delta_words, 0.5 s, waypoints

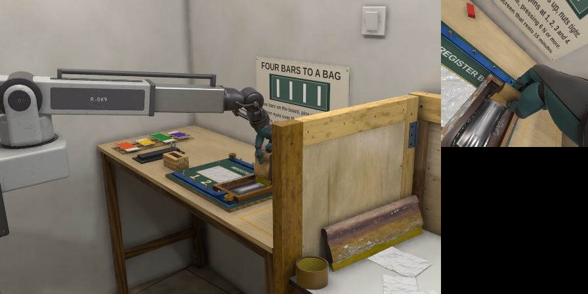R 128 545 1606, -18 98 -13, 80 22 56, 9, tips 15 33 122, 24 56 121, 6 58 122, -8 28 65, -17 31 57. Base. Camera 645, -1 29 96, 100 4 0

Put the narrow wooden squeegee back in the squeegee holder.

R left 12 down 4 near 8 tipleft 1 close 9t504528487i497487495m499485493r500500498l501499502 B500500500
